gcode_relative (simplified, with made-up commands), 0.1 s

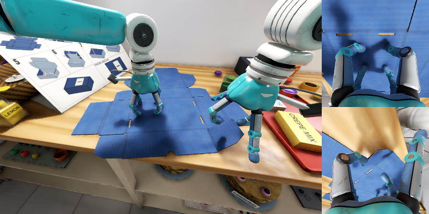R 352 -167 50, 0 13 -99, -7 99 13, 43, tips 0 -30 112, 93 0 111, 0 27 111, -93 0 111. L 456 44 15, -1 -1 -100, 66 75 -1, 62, tips 0 38 123, 38 0 123, 0 -38 123, -38 0 123. Base. Head 0 41. Camera 158 -1 275, 75 0 -66, 0 -100 0

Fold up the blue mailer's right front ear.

T1 G91 G1 X-0.4 Y7.1 Z4.4 A-0.2 B0.2 C-0.1 S36.0
T2 G91 G1 X0.0 Y0.0 Z0.0 A0.0 B0.0 C0.0 S63.4
